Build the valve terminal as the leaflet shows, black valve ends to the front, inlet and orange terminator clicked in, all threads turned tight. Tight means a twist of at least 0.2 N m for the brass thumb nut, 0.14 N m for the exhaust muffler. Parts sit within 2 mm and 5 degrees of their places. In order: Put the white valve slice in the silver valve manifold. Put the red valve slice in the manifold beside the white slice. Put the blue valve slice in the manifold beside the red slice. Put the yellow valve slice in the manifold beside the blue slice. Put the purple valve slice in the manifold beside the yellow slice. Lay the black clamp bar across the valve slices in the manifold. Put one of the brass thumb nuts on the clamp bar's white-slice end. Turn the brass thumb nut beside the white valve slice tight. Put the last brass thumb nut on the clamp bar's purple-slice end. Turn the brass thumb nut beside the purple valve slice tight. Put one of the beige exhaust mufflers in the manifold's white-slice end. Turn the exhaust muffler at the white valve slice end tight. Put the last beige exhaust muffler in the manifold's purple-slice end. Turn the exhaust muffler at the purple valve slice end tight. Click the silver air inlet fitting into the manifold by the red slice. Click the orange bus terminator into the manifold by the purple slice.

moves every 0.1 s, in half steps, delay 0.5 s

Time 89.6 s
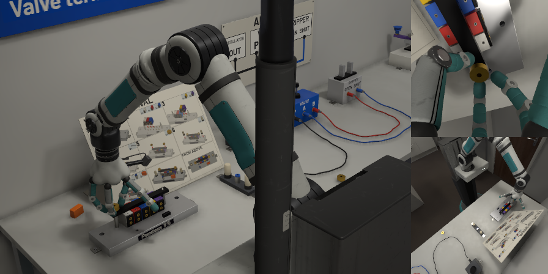C526 R430706571500600500448500415031t500476647i613463629m514520647r487519646l387463629e491584514

R502498499500450500500t500505500m497496500r502496500
R504498499500486502500t500505500m497496500
Rt500505500m497496500r503496500
Rt500501500m497496500r503496500
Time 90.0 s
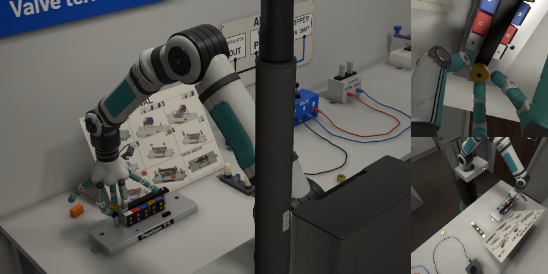C526 R430706571501600500524500403031t500476647i613463629m514520647r487519646l387463629e491584514

Rm497495500r501500500
Rt500504498i499500501m498498498r502498498
R502498500500512500500t500509496i496501504m497496497r504496497l504501503
R502498500500552500500t500511495i494502505m496495496r505494496l506502505
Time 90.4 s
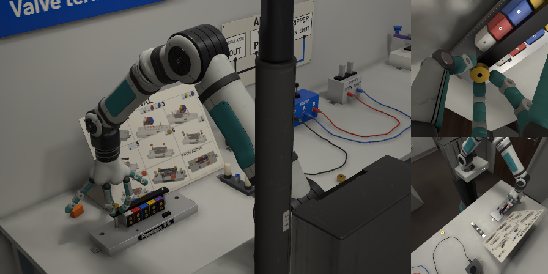C526 R430706571500600500554500416023t500481647i613463629m512516647r488516647l387463629e491584514

R502498500500588500500t500508496i494502505r504494497l506502505
R502498499500602500500i494502505m495495496l506502505
R502498499500604500500t500509495i494502505m494494495r504492496l506502505
R502498499500604500500t500510495i494502505m493493495l506502504
R502496499500604500500i494502504m494494496l506502504
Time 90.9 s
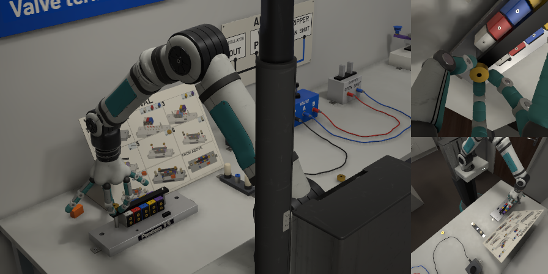C526 R430706571500600500546500411021t500482647i611464631m511515647r489515647l389464631e491584514

R502496499500604500500i494502504l506502504
R502496499500604500500l507502504
R502496499500604500500i495502503l507502504
R502496499500602500500m494494496l507502504
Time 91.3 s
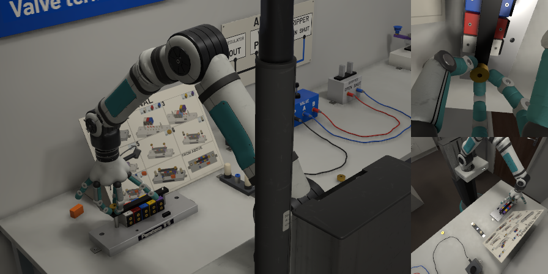C526 R430706571500600500481500402020t500482647i605466636m511514646r489515646l395466636e491584514

R502496499500602500500l506502503
R502496499500604500500i497501502
R502496500500604500500
R502496500500604500500
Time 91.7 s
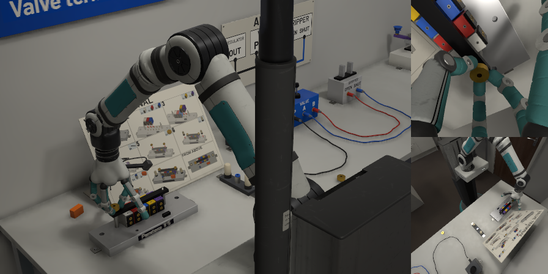C526 R430706571500600500417500445020t500482647i598468641m511514646r489515646l403468641e491584514

R502496499500604500500
R502496499502604500500i500500499
R502496499502604500500
R502496499500604500500
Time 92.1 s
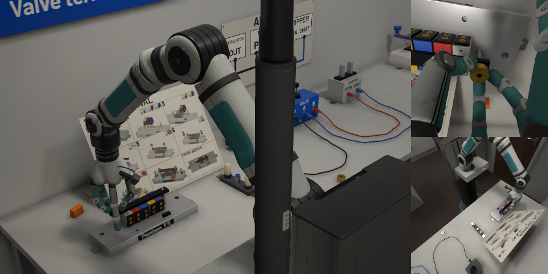C526 R430706571501600500402501520020t500482647i594470643m511514646r489515647l410471645e491584514

R502496500500604500500i497501501r505492495
R502496500500604500500
R502496499501602502500
R502496499502604500500
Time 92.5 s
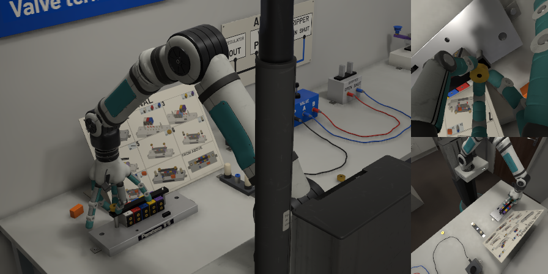C526 R430706571501600500445500584020t500483647i592470644m511514646r489515647l411471645e491584514

R502496500500604500500
R502496500500604500500
R504496499502604500500
R504496499502604500500
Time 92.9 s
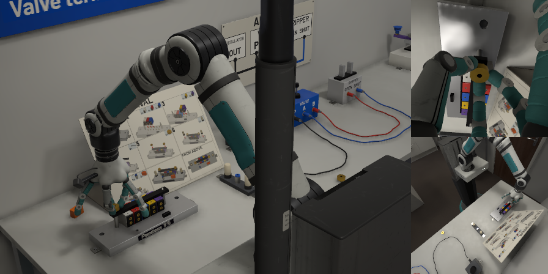C526 R430706571501600500521500598020t500483647i590471644m511515647r489515647l411471645e491584514

R502496499500602500500t500509495m493494495
R502496500500602500500
R504496501500602500500t500508496m493495496r504493496
R504496499502568500500t500503499m498498499r502497499
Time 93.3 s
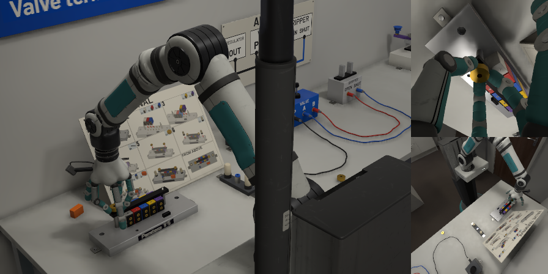C526 R430706571501600500584500554020t500483647i589471645m511515647r489515647l411471645e491584515

Rt500499500m501500500r500501500
R502496499500470500500
R502496500498424500500m501501500r500501500
R502498500500400500500t500500499r500501500
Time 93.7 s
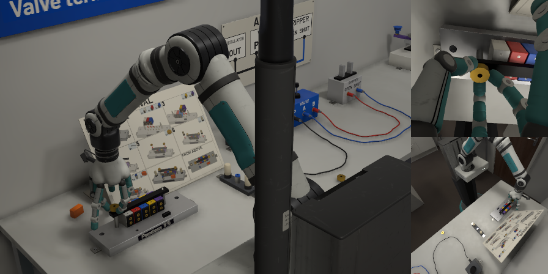C526 R430706571501600500598499479020t500483646i589471645m511515646r489515646l411471645e491584515

R504498499500396502500t500498499m502502499r499502499
R504498499500396500500t500496499m503503499r497503499
R504498501500396500500t500496500i504499498m502503500r498502500l496499498
R502500500498396500500i514495492l488496493
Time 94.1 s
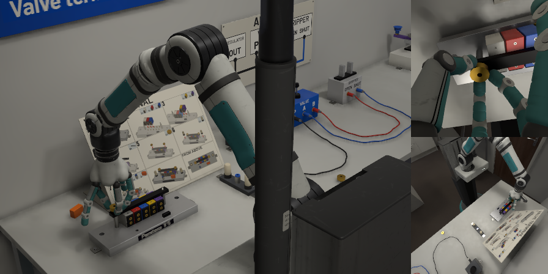C526 R430706571501600500591500460023t500481647i589471645m512515647r488516647l411471645e491584514

R502498500498396500500i516495491m500501500l487496492
R502498499500396500500i513495492l487496492
R502498499500398502500i511496491l489497493
R502498499500398502500i508497493l492497494
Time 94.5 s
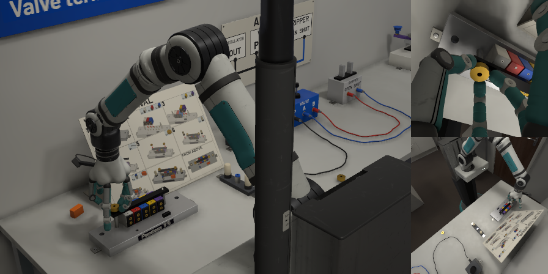C526 R430706571500600500594499535027t500479646i589471645m513517646r488518646l411471645e491584514

R504498501500396500500l493498494
R504498501500396500500
R502498499498396500500l498499498
R502498499498396500500l498499498
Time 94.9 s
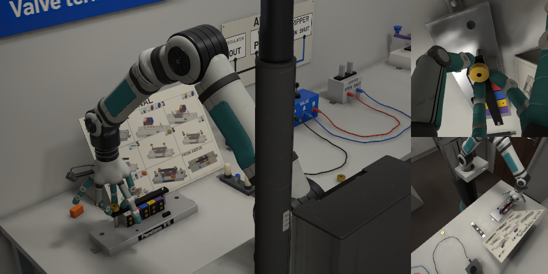C526 R430706571501600500532500595031t500476646i606466636m514519646r486519647l397467637e491584514

R502498500500396500500l498499498
R502498500500398500500l496499496
R502498499500398500500
R502498499500396500500
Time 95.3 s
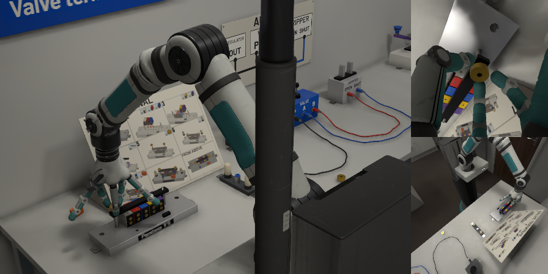C526 R430706571500600500455500589031t500476646i612463630m514519646r486519647l391465633e491584514

R504498501500396502500
R504498501500396502500
R504498501500396500500
R502498499500398500500
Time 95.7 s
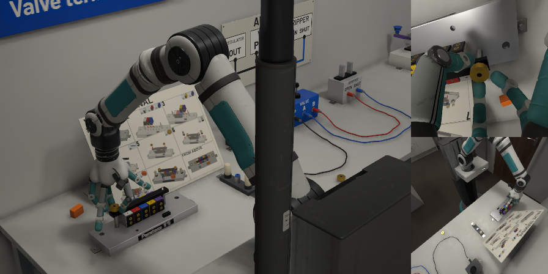C526 R430706571501600500409501541031t500476646i612463630m514519646r486519647l392465633e491584514

R502498499500398500500
R502498499500396500500
R502498500500396500500
R502498500500396500500
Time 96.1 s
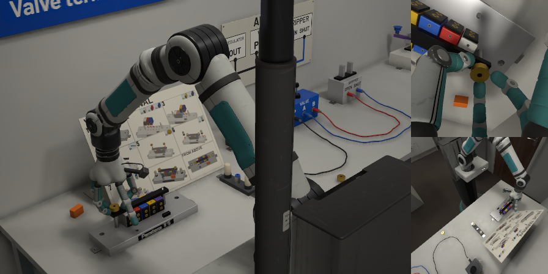C526 R430706571500600500407500463031t500476646i612463630m514519646r486519647l392465633e491584514

R504498499500396500500
R504496499500396500500
R502496500500418502500t500503500m498498500r502497500
R502498500500458502500t500505500m497497500r503496500
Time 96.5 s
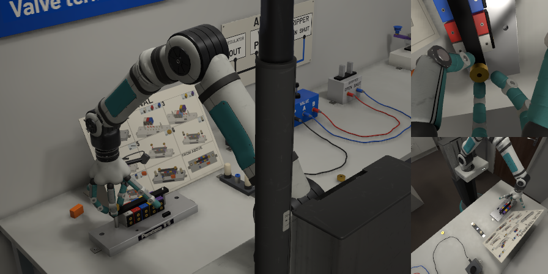C526 R430706571501600500470500405031t500476646i612463630m514519646r486519647l392465633e491584514

Rr503496500
Rt500505500m497496500r503495500
Rt500499500m498496500r501499500
Rt500499500m497496500
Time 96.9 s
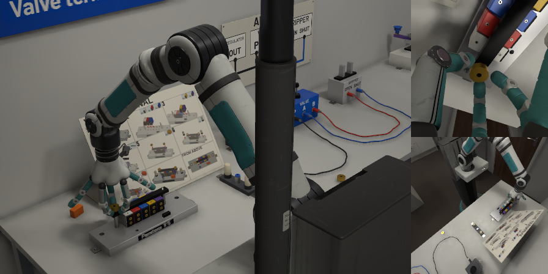C526 R430706571501600500538500407031t500476646i612463630m514519646r486519647l392465633e491584514

Rt500504498m499498499r503496498
R502498500500520500500t500509496i497501503m497496497r505493496l499499499
R502498500500562500500t500509496i494502505l502500502
R502498499500592500500m497496497l505501504
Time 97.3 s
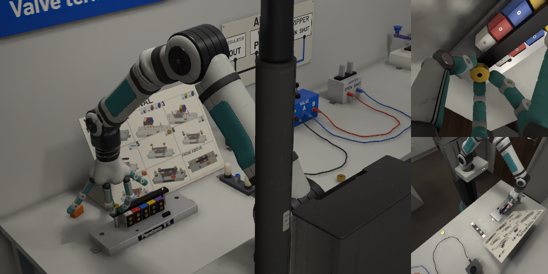C526 R430706571500600500554500416023t500481647i612463630m511516647r489516648l392465633e491584514

R502498499500602500500t500508496i494502505m496496497r503492496l506502504
R502498499500604500500t500509495i494502505m495495496r504491495l505502504
R504498499500604500500t500510495i494502505l505502504
R504498501500604500500i494502504l506502504
R502498500500604500500r504491495l503501502
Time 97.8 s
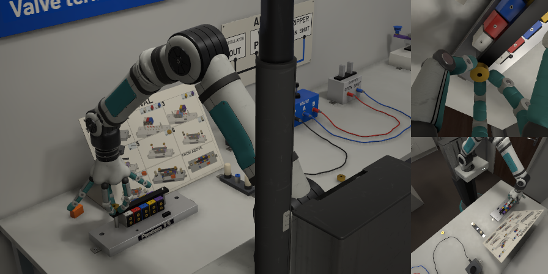C526 R430706571500600500535500406021t500481646i610464632m511515647r490516647l393465634e491584514

R502498499500604500500i498501502
R502496499500604500500i495502503l501500501
R502496500500604500500
R502498500500602500500i497501502r504490495l501500501
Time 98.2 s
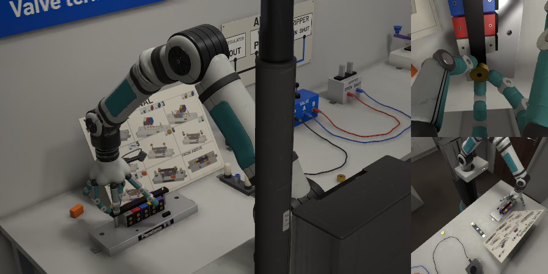C526 R430706571500600500459500409021t500481646i603466638m511515646r490515647l398467639e491584514

R502496499500602500500i497501501l498500499
R502496499500604500500
R502498500500604500500
R504496501500604500500i497501501r504490495
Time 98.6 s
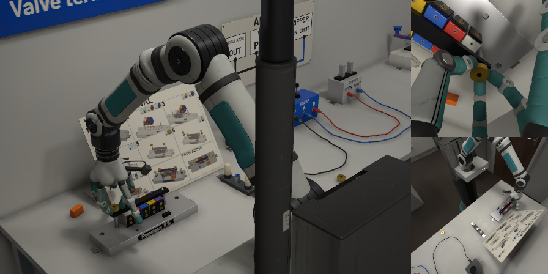C526 R430706571500600500406500466021t500482646i599468641m511515646r490515647l401468641e491584514

R504496499500604500500i496501502
R502498499502604500500
R502496499502604500500
R504496499500604500500
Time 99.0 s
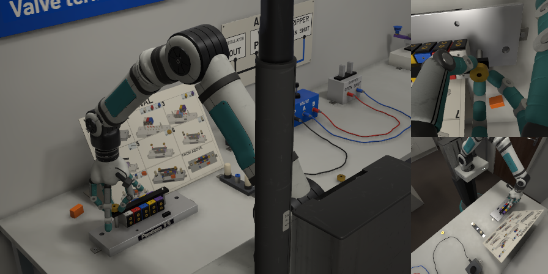C526 R430706571500600500409500542021t500482646i593470643m511515646r489515647l401468641e491584514

R504498501500604500500
R502496500500604500500
R502496499500604500500
R504496499502604500500
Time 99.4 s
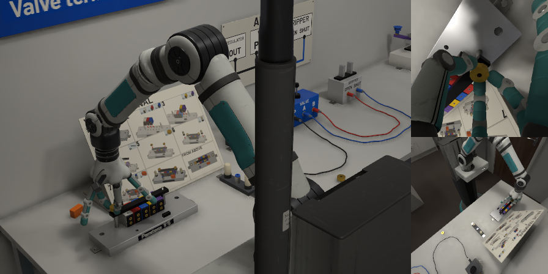C526 R430706571501600500466500594021t500482646i590471645m511515646r489515647l400468640e491584514

R502496499502602500500
R502496499502602500500
R502496500500604500500
R502496500500604500500
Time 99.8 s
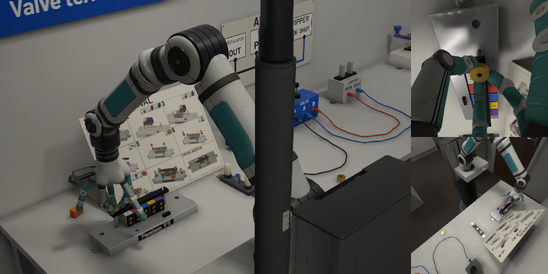C526 R430706571501600500552500585021t500482646i589471645m511515646r489515647l400468640e491584515

R504496499502604500500
R502496499502596500500t500507497m497496498r502492497
R502498499500560500500t500503499m499499499r501497499
R502500499500514500500t500500499m500501500r500501500
